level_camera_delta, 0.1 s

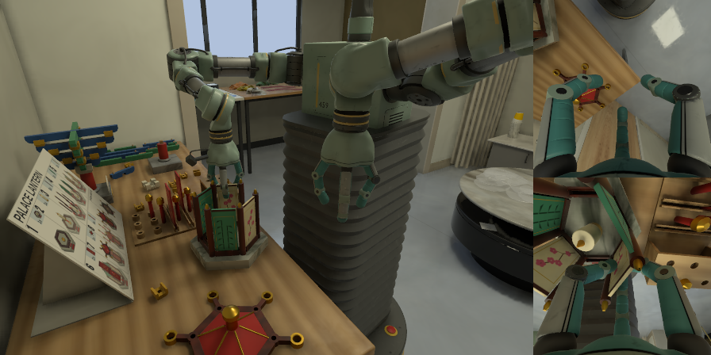R -122 391 771, 1 100 1, -7 -1 100, 17, tips 0 -17 146, 14 8 146, -14 9 146. L 140 292 512, 0 100 0, 96 0 28, 62, tips 0 39 147, 33 -20 147, -34 -19 147. Base. Camera 532, -1 41 91, 100 2 0

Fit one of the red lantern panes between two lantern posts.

R500500500500500500501t500500500i501500500m500500500 L500500500500500500501t500500500i500500500m500500500
